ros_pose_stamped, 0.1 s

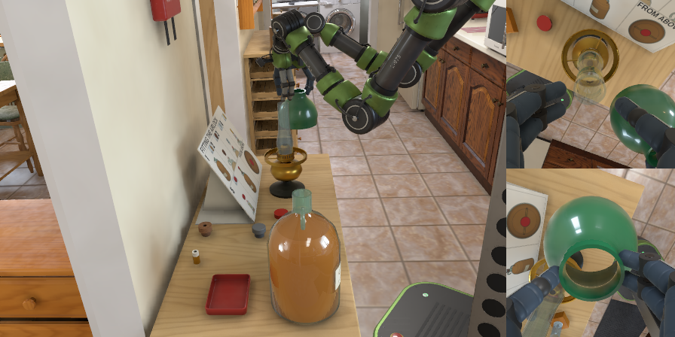R 636 3 316, 0 0 -100, -54 -84 0, 54, tips 0 -36 145, 12 35 146, -12 35 146. L 585 157 356, 0 0 -100, 83 -55 0, 48, tips 0 33 146, 12 -32 147, -12 -32 147. Base. Camera -273 1306 777, 60 -68 -43, -77 -63 -7
right_pose: {position: {x: 0.6361, y: 0.0029, z: 0.3156}, orientation: {x: -0.960, y: 0.280, z: -0.001, w: 0.002}}
right_gripper: {position: 0.0536}
right_thumb: {thumb_x: 0.0000, thumb_y: -0.0356, thumb_z: 0.1450}
right_index: {index_x: 0.0115, index_y: 0.0352, index_z: 0.1463}
right_middle: {middle_x: -0.0115, middle_y: 0.0349, middle_z: 0.1462}
left_pose: {position: {x: 0.5853, y: 0.1570, z: 0.3563}, orientation: {x: -0.881, y: -0.474, z: 0.000, w: 0.001}}
left_gripper: {position: 0.0483}
left_thumb: {thumb_x: 0.0000, thumb_y: 0.0332, thumb_z: 0.1457}
left_index: {index_x: 0.0115, index_y: -0.0321, index_z: 0.1466}
left_middle: {middle_x: -0.0115, middle_y: -0.0321, middle_z: 0.1466}
base: {forward: 0.0000, left: 0.0000, turn_left: 0.000}

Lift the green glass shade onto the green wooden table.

right_pose: {position: {x: 0.6399, y: -0.0155, z: 0.2508}, orientation: {x: -0.960, y: 0.280, z: -0.002, w: 0.002}}
right_gripper: {position: 0.0387}
right_thumb: {thumb_x: 0.0000, thumb_y: -0.0222, thumb_z: 0.1422}
right_index: {index_x: 0.0115, index_y: 0.0233, index_z: 0.1444}
right_middle: {middle_x: -0.0115, middle_y: 0.0240, middle_z: 0.1443}
left_pose: {position: {x: 0.5853, y: 0.1572, z: 0.3565}, orientation: {x: -0.881, y: -0.473, z: 0.000, w: 0.000}}
left_gripper: {position: 0.0487}
left_thumb: {thumb_x: 0.0000, thumb_y: 0.0335, thumb_z: 0.1457}
left_index: {index_x: 0.0115, index_y: -0.0325, index_z: 0.1467}
left_middle: {middle_x: -0.0115, middle_y: -0.0325, middle_z: 0.1467}
base: {forward: 0.0001, left: 0.0000, turn_left: 0.000}
